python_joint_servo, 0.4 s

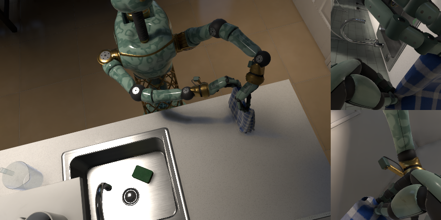R joints 88 -22 102 54 -11 -6 -87, 369 323 1172, 12 87 -47, 7 47 88, 0, tips 13 33 105, 18 43 106, 4 45 106. L joints 153 26 -15 57 28 -71 -116, 480 325 1174, 48 16 -87, -31 95 0, 0, tips 13 -33 105, 18 -44 106, 5 -42 105. Torso joints 707. Camera 874 36 2182, -42 -1 -91, 21 97 -11
right.servo_j([1.532, -0.390, 1.783, 0.947, -0.192, -0.106, -1.526])
right.gripper.move(0.000)
right.move_thumb(0.013, 0.033, 0.105)
right.move_index(0.018, 0.043, 0.106)
right.move_middle(0.004, 0.045, 0.106)
left.servo_j([2.674, 0.452, -0.258, 0.992, 0.489, -1.236, -2.021])
left.gripper.move(0.000)
left.move_thumb(0.013, -0.033, 0.105)
left.move_index(0.018, -0.044, 0.106)
left.move_middle(0.005, -0.042, 0.105)
torso.move(0.707)

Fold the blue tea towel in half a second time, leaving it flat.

right.servo_j([1.513, -0.392, 1.783, 0.951, -0.200, -0.109, -1.537])
right.move_thumb(0.017, 0.068, 0.086)
right.move_index(0.015, 0.021, 0.094)
right.move_middle(0.004, 0.031, 0.098)
left.servo_j([2.680, 0.454, -0.256, 1.027, 0.488, -1.209, -2.036])
left.move_thumb(0.017, -0.069, 0.085)
left.move_index(0.015, -0.019, 0.092)
left.move_middle(0.004, -0.031, 0.099)
